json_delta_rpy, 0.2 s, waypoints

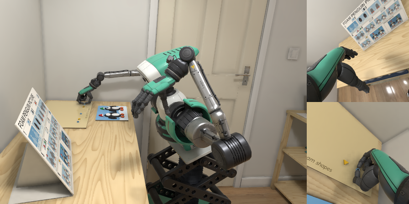R 499 -581 8, 0 0 -100, 98 -18 -1, 1, tips 17 35 106, 18 57 108, 6 43 69, -10 41 61, -21 40 55. L 339 330 273, 1 0 -100, -100 1 -1, 96, tips 15 12 123, 21 -106 124, 4 -106 125, -13 -107 122, -28 -104 102. Base. Camera 609 1104 561, -32 -90 -29, -95 31 7

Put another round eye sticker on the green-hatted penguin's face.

{"right": {"position": {"x": 1.2, "y": 0.2, "z": 7.6}, "rotation": {"roll": 0.0, "pitch": 0.0, "yaw": 0.5}, "grip": 0.00, "thumb": {"thumb_x": 1.0, "thumb_y": 2.0, "thumb_z": -1.0}, "index": {"index_x": -0.1, "index_y": -1.6, "index_z": -0.8}, "middle": {"middle_x": -0.1, "middle_y": 0.0, "middle_z": -0.2}, "ring": {"ring_x": -0.4, "ring_y": 0.4, "ring_z": -0.2}, "little": {"little_x": 0.3, "little_y": 0.1, "little_z": -0.3}}, "left": {"position": {"x": 0.0, "y": 0.1, "z": 0.0}}, "base": {"forward": 0.2, "left": 0.0, "turn_left": 0.0}}
